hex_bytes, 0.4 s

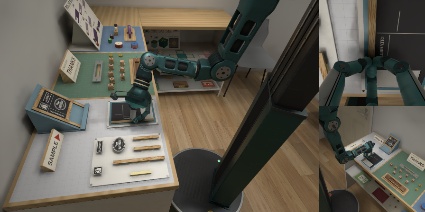R -53 583 544, -7 100 -1, 34 3 94, 1, tips 0 -10 153, 9 5 153, -5 3 150. Base. Camera 1456, 5 68 73, 100 -7 0

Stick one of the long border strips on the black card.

8207F37A671F683801DBF80075381089E85F81E75B85E81C800800800
